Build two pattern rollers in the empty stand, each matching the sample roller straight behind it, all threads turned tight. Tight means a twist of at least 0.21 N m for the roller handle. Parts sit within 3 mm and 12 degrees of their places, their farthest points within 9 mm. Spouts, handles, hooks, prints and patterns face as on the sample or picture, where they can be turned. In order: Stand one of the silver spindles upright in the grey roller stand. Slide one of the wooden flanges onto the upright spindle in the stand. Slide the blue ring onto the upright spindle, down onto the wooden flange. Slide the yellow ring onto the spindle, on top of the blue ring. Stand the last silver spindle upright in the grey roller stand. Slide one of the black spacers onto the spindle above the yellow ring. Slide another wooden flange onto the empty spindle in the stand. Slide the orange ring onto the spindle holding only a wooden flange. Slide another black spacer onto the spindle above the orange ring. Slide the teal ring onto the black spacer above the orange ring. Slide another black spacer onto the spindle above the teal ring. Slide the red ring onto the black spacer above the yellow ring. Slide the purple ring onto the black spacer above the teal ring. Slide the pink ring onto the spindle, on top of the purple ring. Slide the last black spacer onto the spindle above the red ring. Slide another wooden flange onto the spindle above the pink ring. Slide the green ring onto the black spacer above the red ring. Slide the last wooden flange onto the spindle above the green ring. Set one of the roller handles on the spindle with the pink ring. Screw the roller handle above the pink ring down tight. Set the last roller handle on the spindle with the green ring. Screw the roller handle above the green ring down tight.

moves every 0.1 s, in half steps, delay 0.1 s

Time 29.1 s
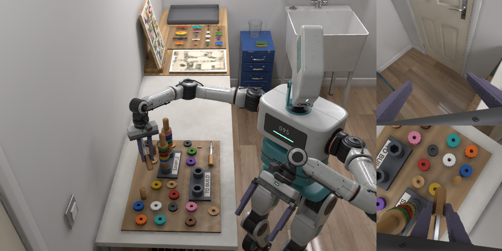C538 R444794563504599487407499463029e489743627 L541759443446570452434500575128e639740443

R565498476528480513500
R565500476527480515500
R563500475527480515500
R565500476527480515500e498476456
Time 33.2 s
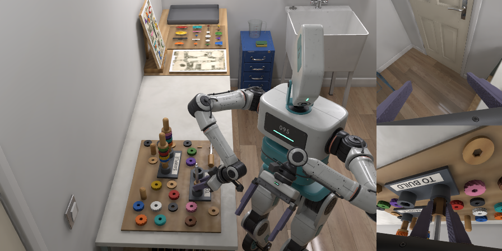C538 R496816543441571539445500417029e502727570 L541759443446569452434500575128e640739443

hold
hold
hold
R499504502
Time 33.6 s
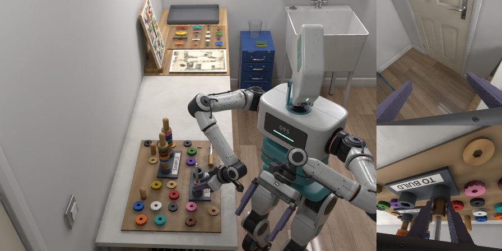C538 R496816543441571539445500417044e502727569 L541759443446570452434500575128e640739443

hold
R501498498
R508492494
R516486487
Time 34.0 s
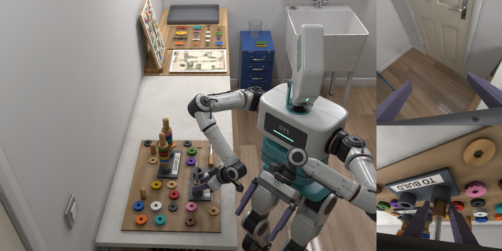C538 R497816543441571539445500417044e502727570 L541759443446570452434500575128e640739443

R528474476500502497500
R528462466498502493500
R502448457493506486500
R472436453490512478500
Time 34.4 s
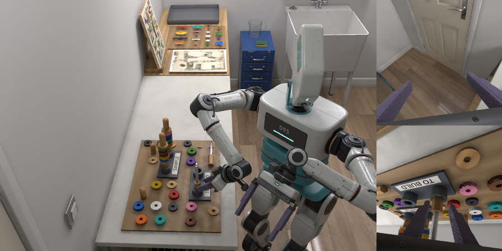C538 R502810537444573539444501417044e505725567 L541759443446570452434500575128e640739443

R455430454488514471500
R447430461486514470503
R437436481485514472500
R427444507482514475500
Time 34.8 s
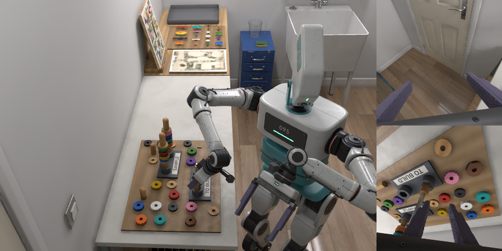C538 R491794528466587536436506424044e502721575 L541759443446570452434500575128e640739443

R421456533482516477500
R421466551484516482500
R423472558484516484500
R424474559483516486500e482502574
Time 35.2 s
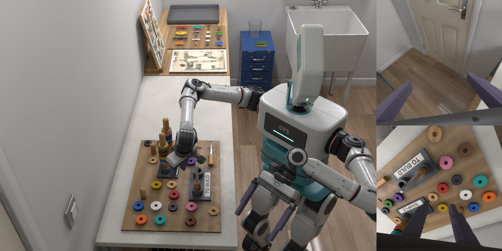C538 R472784537487596526427509432047e494721594 L541759443446570453434500575128e640739443

R425478562482516485500e486504569
R425486565482516485503
R428500567480518486500
R434516570476518488500
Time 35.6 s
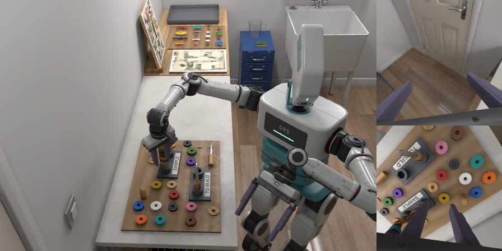C538 R458781549500599514421508439047e492722605 L541759443446570453434500575128e640739443

R440534572475518489500
R445544572475520489504
R447550570474520491500
R449550570472520493500
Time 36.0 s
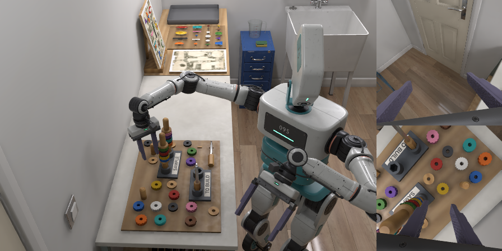C538 R444789565510599494413505450051e490730621 L541759443446570453434500575128e640739443

R454550571472520493500
R457552571471522494500
R472556568471522494500
R490558565470522493503
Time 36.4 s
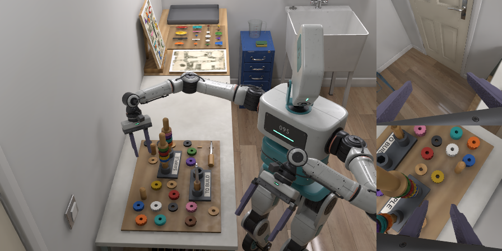C538 R434800580512595471407501464051e491739635 L541759443446570453434500575128e640739443

R510560560470522493500
R526562556471522494500
R534558549474520497500
R533548541477518496500
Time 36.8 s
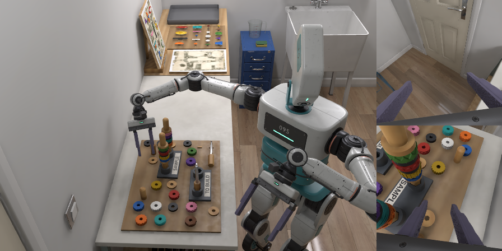C538 R437814593511585449402500480054e499747652 L541759443446570453434500575128e640739443

R524534528484512497500
R514520517491506498500
R506510508496504499500
hold
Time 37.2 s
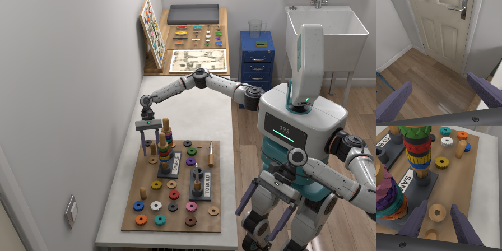C538 R442820599507579439401500488054e507750663 L541759443446570453434500575128e640739443

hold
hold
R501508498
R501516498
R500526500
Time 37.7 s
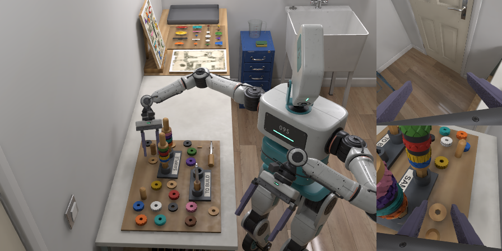C538 R442821599507579439401500488054e507750663 L541759443446570452434500575128e640739443

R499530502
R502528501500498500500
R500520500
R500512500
